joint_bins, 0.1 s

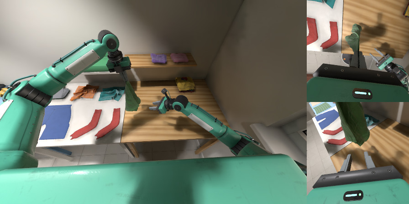R joints 26 32 -46 114 50 -52 -8, 545 -22 223, 38 71 -59, 87 -49 -2, 40. L joints 77 33 -65 96 84 -101 60, 615 133 405, 1 -14 -99, 0 -99 14, 2. Torso joints 808. Base. Head -3 52. Camera 132 -4 792, 62 -3 -79, -5 -100 0

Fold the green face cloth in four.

133 129 125 119 150 133 104 93 128 128 128 128 128 128 128 2 128 128 128 128 128 128
